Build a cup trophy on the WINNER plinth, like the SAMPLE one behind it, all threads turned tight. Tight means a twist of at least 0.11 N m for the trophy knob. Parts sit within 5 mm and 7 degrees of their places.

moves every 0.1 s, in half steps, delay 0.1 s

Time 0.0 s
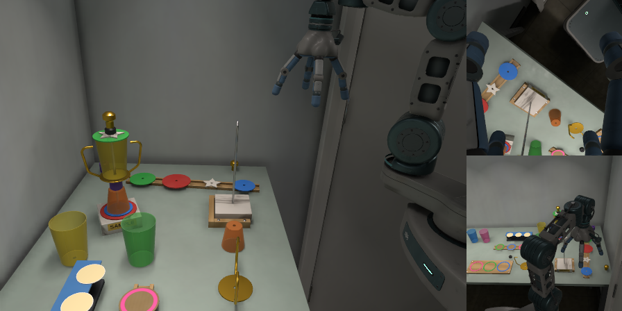C525 R556554478500600500494500400160t500407658i593500658m500593658r407500658e615502438

hold
R500496500
R500486500e500486500
R500478500e500476500
R500482500e500478500
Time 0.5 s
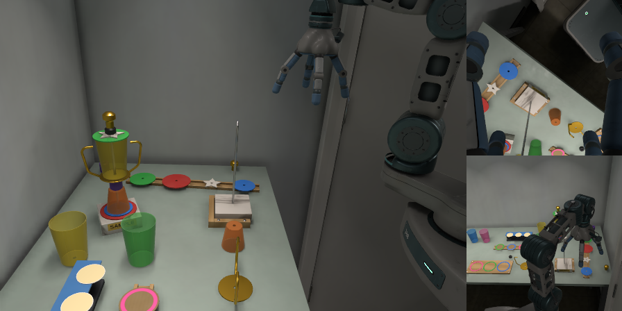C525 R556552478500600500494500400160t500407658i593500658m500593658r407500658e615499438

hold
hold
hold
hold
hold
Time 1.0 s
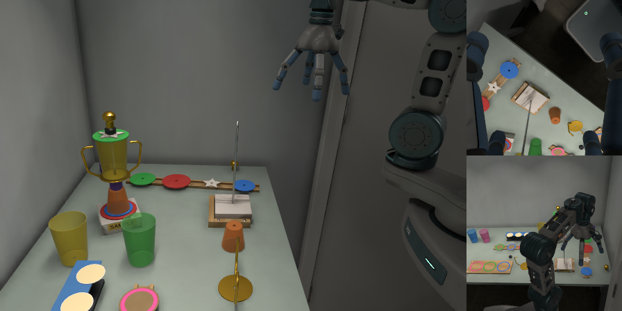C525 R556551478500600500494500400160t500407658i593500658m500593658r407500658e615498438

B507500500
B520500500
B535500501
B547500501
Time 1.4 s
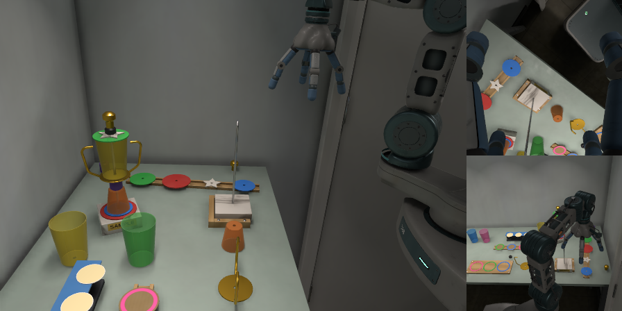C525 R548551478500600500494500400160t500407658i593500658m500593658r407500658e607498438

B555500501
B558500501
B556500501
B549500501
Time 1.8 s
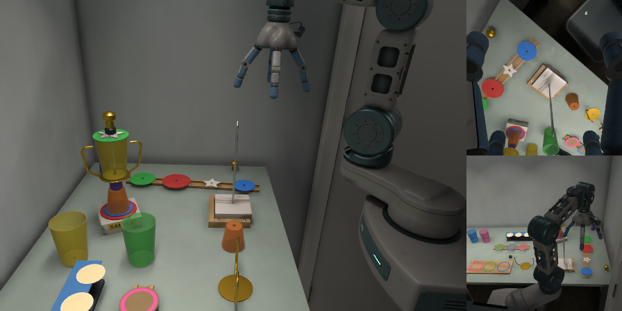C525 R526551479500600500494500400160t500407658i593500658m500593658r407500658e589498439

B539500501
B526500500
B511500501
B501500509
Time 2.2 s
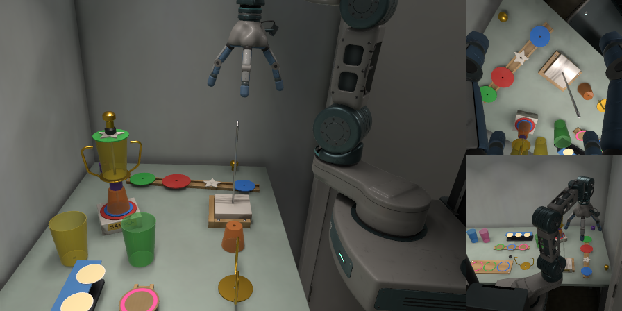C525 R511551480500600500495500400160t500407658i593500658m500593658r407500658e571498440

B499500525
R499500496 B500500543
B500500556
B500500564
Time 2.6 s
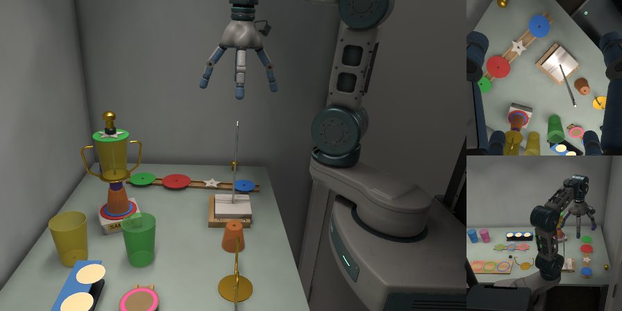C525 R505551471500600500503500400160t500407658i593500658m500593658r407500658e569498437

R502498499 B500500567
B500500565
B500500557
B500500545
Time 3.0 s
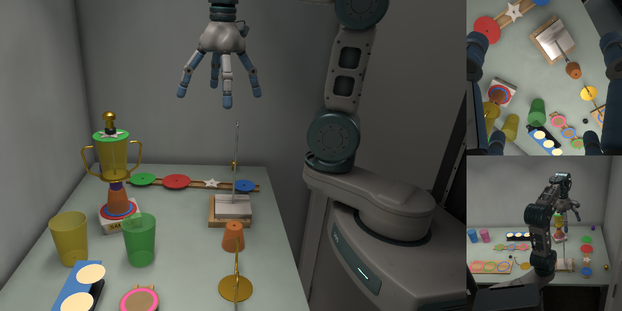C525 R494551449500600500523500403160t500407658i593500658m500593658r407500658e563498429

R501500502 B500500529
B499500512
R501500504 B491500501
B477500499
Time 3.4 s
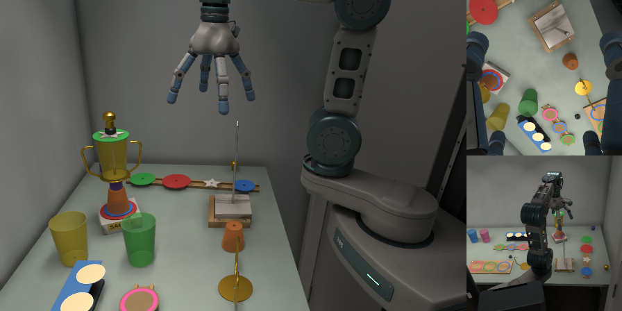C525 R492551441500600500530500405160t500407658i593500658m500593658r407500658e561498425

B462500501
B451500503
B445500504
B446500504
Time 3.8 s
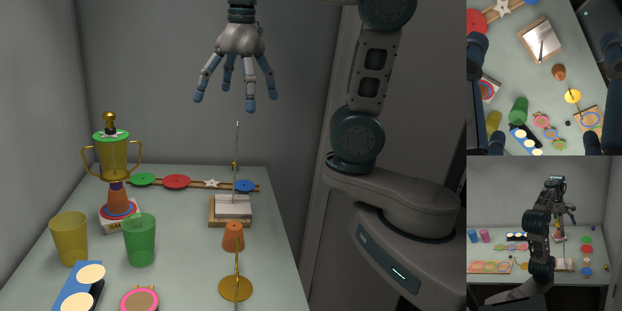C525 R508551446500600500530500405160t500407658i593500658m500593658r407500658e575498429

B452500504
B464500503
B479500502
hold
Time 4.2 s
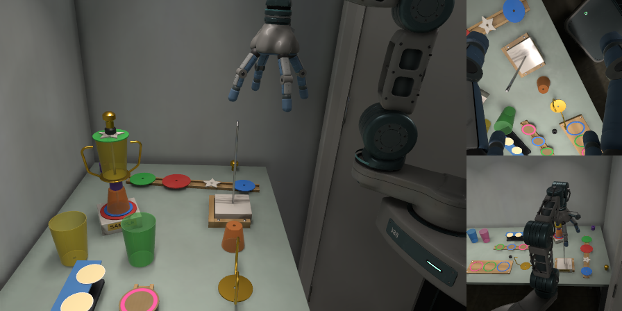C525 R527551452500600500531500405160t500407658i593500658m500593658r407500658e596498436

hold
hold
hold
hold
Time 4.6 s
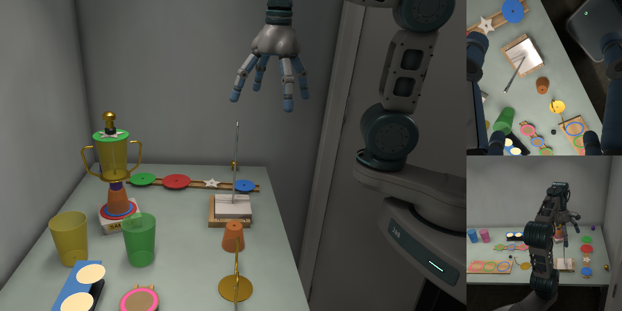C525 R526551451500600500531500405160t500407658i593500658m500593658r407500658e596498436

hold
R481520508500508500500
R462542518500516500500
R441564526500522500500
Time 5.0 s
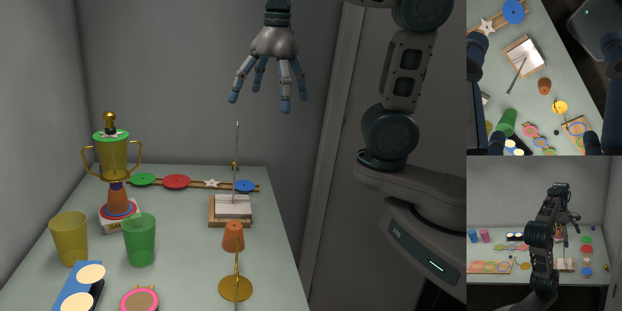C525 R524553452500600500528500404160t500407658i593500658m500593658r407500658e595498436

R432574531500526500500
R430580538500528500500
R429582542501530502500
R432582546501530502500
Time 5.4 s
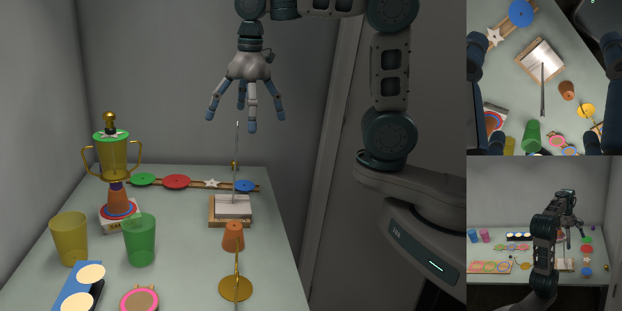C525 R510569459501600499510499400160t500407658i593500658m500593658r407500658e581500439

R435582547501530502500
R435584549502530501500
R437584553503530503500
R442582555501530504500
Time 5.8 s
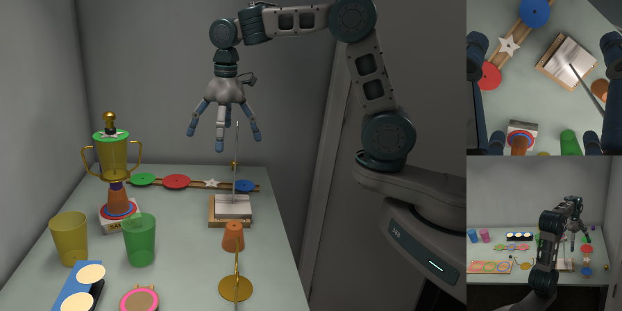C525 R495588470501600500485500401160t500407658i593500658m500593658r407500658e561508446

R445582560501530502500
R446582562501530502500
R446582562502530501500
R451582565502530501500
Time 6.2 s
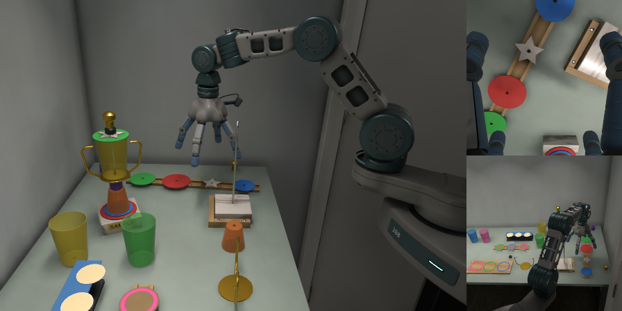C525 R485603481501600499467500406160t500407658i593500658m500593658r407500658e550517452

R456580568501530502500
R464566559501524504500
R474548545501518504500
R484526524
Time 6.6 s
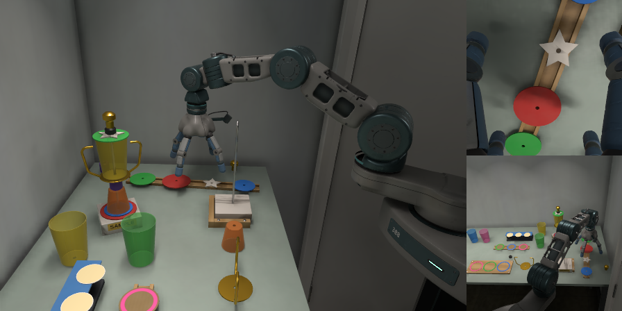C525 R477618493501600499450500414160t500407658i593500658m500593658r407500658e540535460

R493510511502504501500
hold
hold
hold
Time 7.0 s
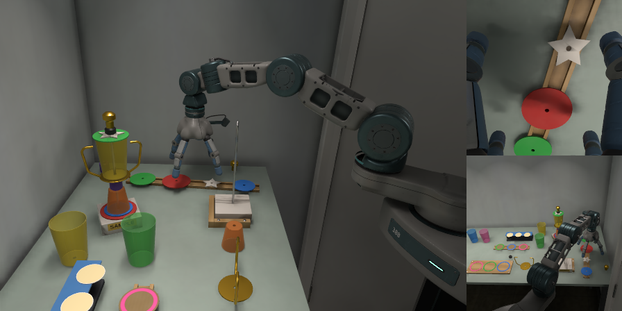C525 R476621496500600500447500415160t500407658i593500658m500593658r407500658e538541462

hold
hold
R499498498
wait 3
Rt500491495i508500496m500500499r500500499
Rt500476486i518500490
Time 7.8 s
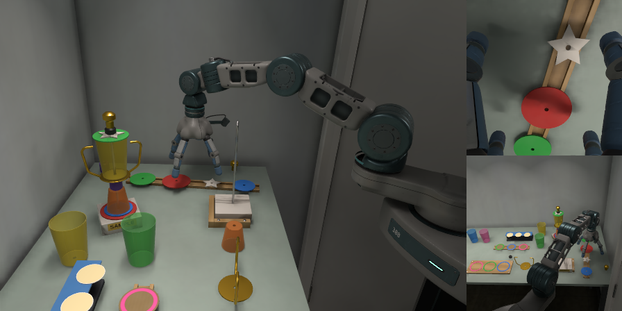C525 R476620495500600500447500415160t500407658i593500658m500593658r407500658e538540462

Rt500471481i518500490m500499499r501500499
Rt500478484i518500489m500497500r503500500
Ri517500488m500495501r505500501
Rt500496496i514500489
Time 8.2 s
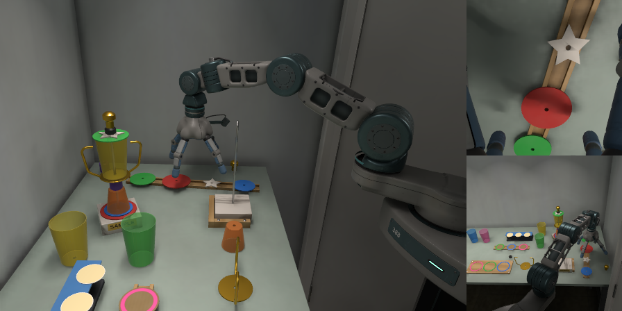C525 R476620495500600500447500415160t500376638i614500646m500591657r409500657e538540462

Ri509500491
Rm500498500r502500500
Ri503500497
Ri502500498
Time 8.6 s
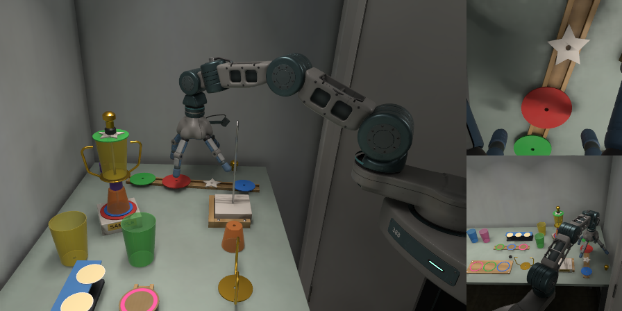C525 R476620495500600500447500415160t500374636i626500636m500587658r413500658e538540462

hold
hold
R497522497498500501500i502500498
R494542494
R494554494i502500498
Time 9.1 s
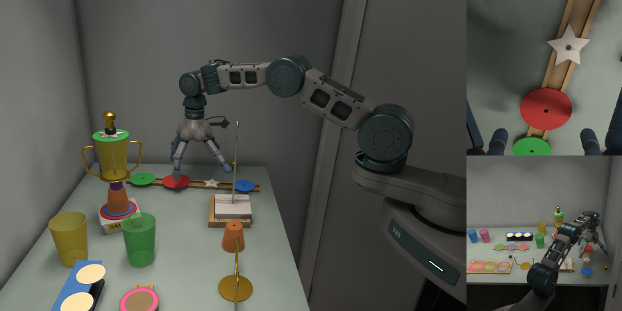C525 R475625495500600500447500415160t500374636i628500634m500587658r413500658e537543462

R494550495i502500498
R499540498i502500498
R501528502
R501516502
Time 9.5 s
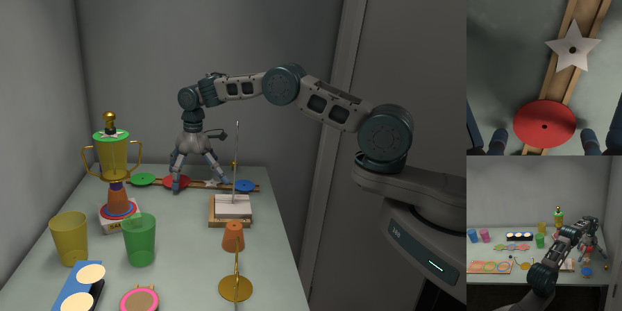C525 R475633494500600499447500415160t500374636i630500632m500587658r413500658e536547462

R500506500
hold
hold
hold
Rm500495502r505500502
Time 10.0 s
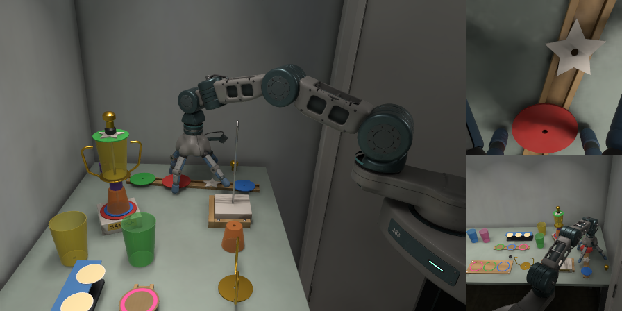C525 R475634494500600500447499415160t500374636i630500632m500587658r413500658e536547463

hold
Rm500495501r505500501
Rm500498500r502500500
Rm500499500r501500500
Rm500498500r502500500
hold
Rm500498500r502500500
Rm500498500r502500500
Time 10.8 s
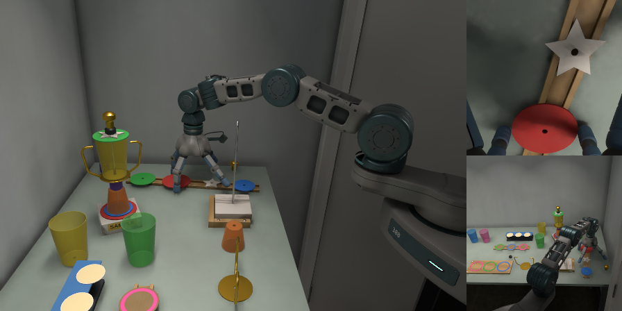C525 R475634494500600500447499415160t500374636i630500632m500579659r421500659e536547462

Rm500498500r502500500
Rm500498500r502500500
Rm500498500r502500500
Rm500498500r502500500
R500488500m500498500r502500500
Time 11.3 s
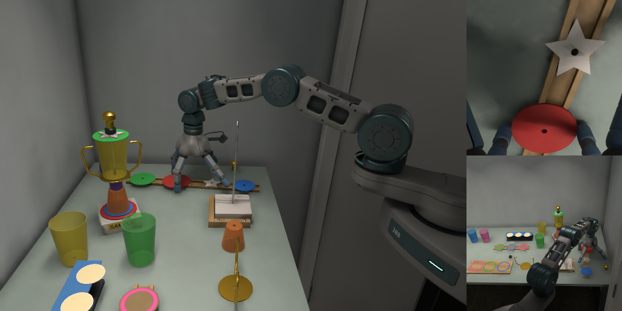C525 R475634494500600500447499415160t500374636i630500632m500577659r423500659e536547462

R500468500m500498500r502500500
R511444495500504500500m500498500r502500500
R529422487500508500500
R548408479500512500500
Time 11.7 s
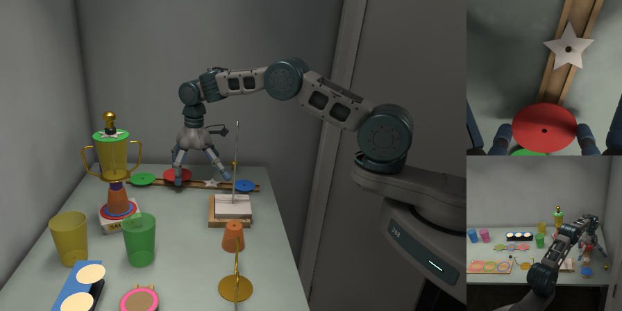C525 R476626494500600500446499416160t500374636i630500632m500576659r424500659e537543462

R558402476499516498500
R559402474499518498500
R559402474499516498500
R560402469499516498500
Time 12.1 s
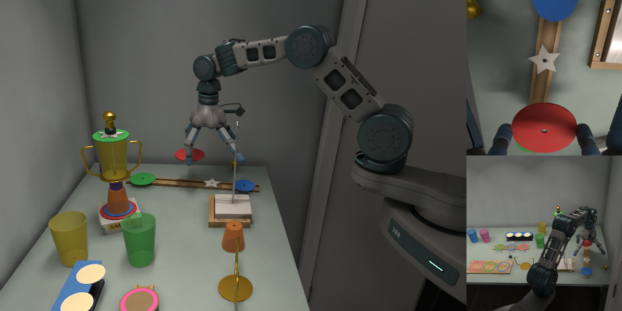C525 R487606489499600500437500423160t500374636i630500632m500576659r424500659e547522457

R559402466499518498500
R557404460498518499500
R555406454498518499500e563454466
R551408449499518496500e562462463
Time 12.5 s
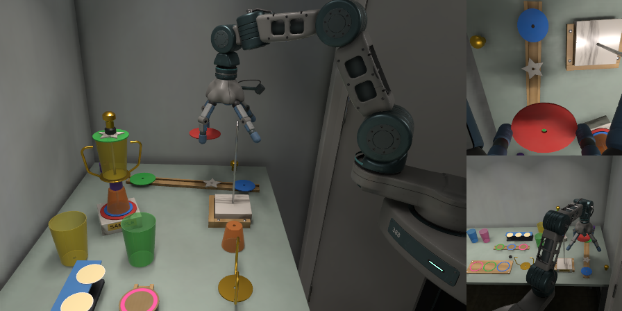C525 R499586481499600500428499431160t500374636i630500632m500576659r424500659e561509449

R550408443499516496500
R546410438499516498500
R547412434498518499500
R540424438498516499500
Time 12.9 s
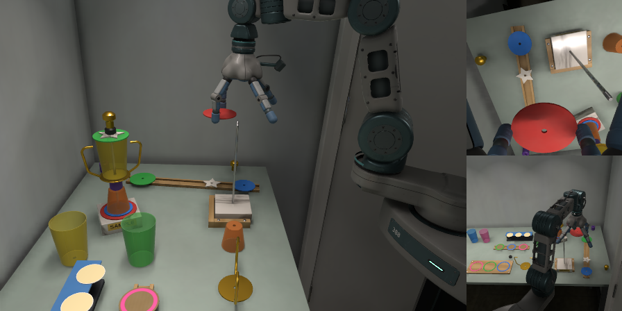C525 R511565468499600500419499442160t500374636i630500632m500576659r424500659e577500438

R531442451499512498500
R521454460499508498500
R520458463499508498500e512498471
R521460460499508498500
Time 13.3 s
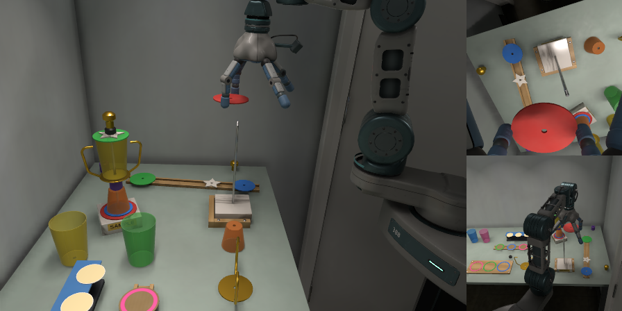C525 R516555459499600500415500448160t500374636i630500632m500576659r424500659e582499433

R520460456498510499500
R515468468
R506484486
R501496498
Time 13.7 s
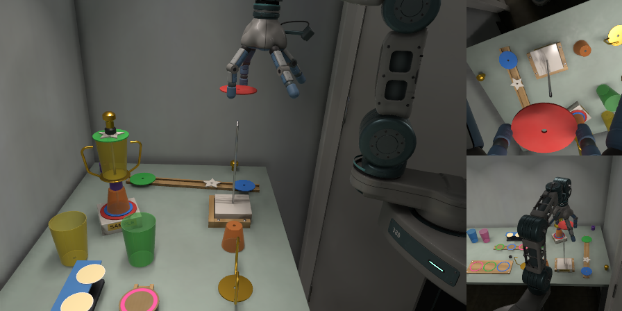C525 R519548452500600499412499452160t500374636i630500632m500576659r424500659e585499428

hold
hold
R501520496502500499500
R502540491
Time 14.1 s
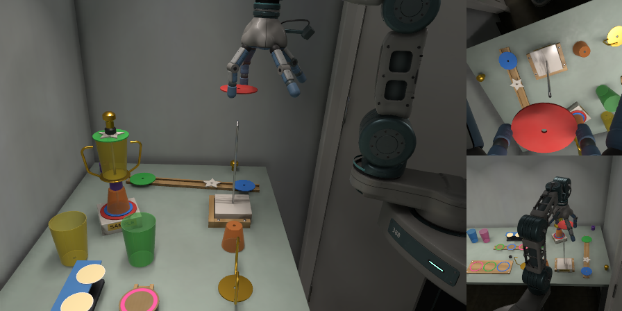C525 R519549452500600500412500452160t500374636i630500632m500576659r424500659e586499428

R502552487
R502554487
R501548489
R502538493
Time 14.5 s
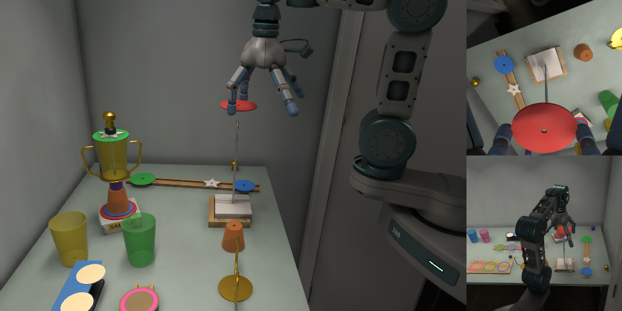C525 R520560449500600500412500452160t500374636i630500632m500576659r424500659e588498426

R501528498
R500520500
R500516500
R500516500
